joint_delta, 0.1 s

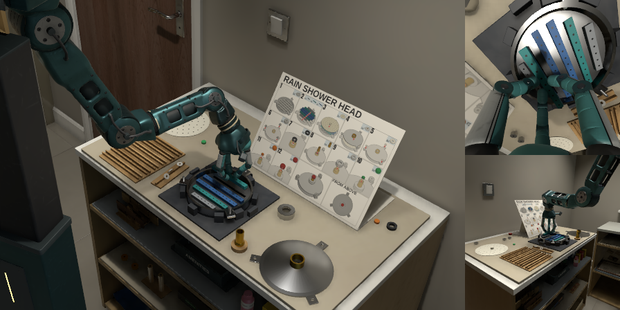R joints 34 19 78 -30 -71 -130, 419 -295 80, -4 1 -100, -16 99 2, 16, tips 0 -15 152, 16 9 153, -13 8 152. Torso joints 797. Base. Camera -820 -784 1171, 74 29 -61, 39 -92 3

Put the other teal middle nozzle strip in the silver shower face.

R500499469491531520485t500502499i494497498m503499499 B500500500
